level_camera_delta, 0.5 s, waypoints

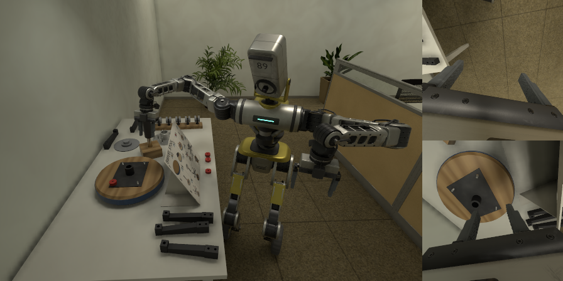R -324 566 1028, -7 98 -19, 98 4 -18, 52. L 349 536 596, 0 100 0, 94 0 -33, 110. Base. Camera 839, 0 51 86, 100 -1 0

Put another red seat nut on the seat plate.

R501500501500500500500 L500500500500500500500 B447506368
